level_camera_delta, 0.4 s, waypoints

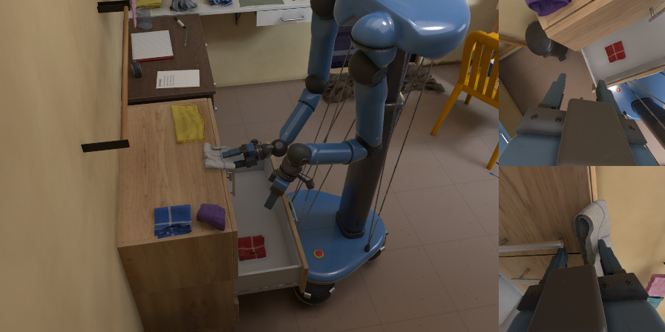R -83 1350 1384, -97 17 -17, -17 -98 -3, 60. L 91 1245 1079, -34 94 -6, 39 20 90, 60. Base. Camera 2124, 1 71 71, 100 -1 0

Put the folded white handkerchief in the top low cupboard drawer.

R501486500498500504480 L500500500 B500500500
